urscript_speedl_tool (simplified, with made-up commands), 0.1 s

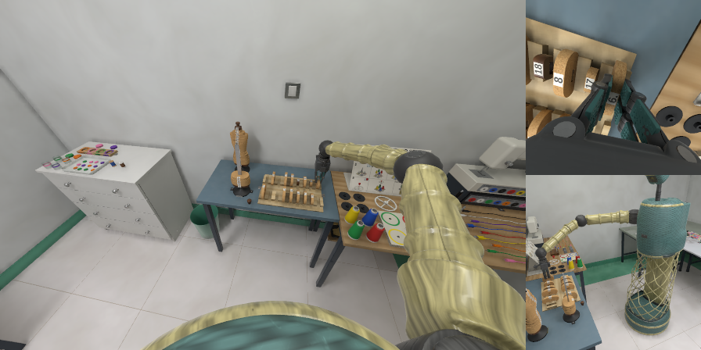R 361 751 855, 0 100 0, 99 0 -17, 15. Base. Head -10 40. Camera 818, 0 64 76, 100 0 0

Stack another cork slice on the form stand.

speedl(in_tool([0.001, 0.004, -0.156, 0.00, 0.00, 0.00]), a=5)
rq_move(255)
set_base([0.000, 0.000, 0.00])
set_head([0.00, 0.00])
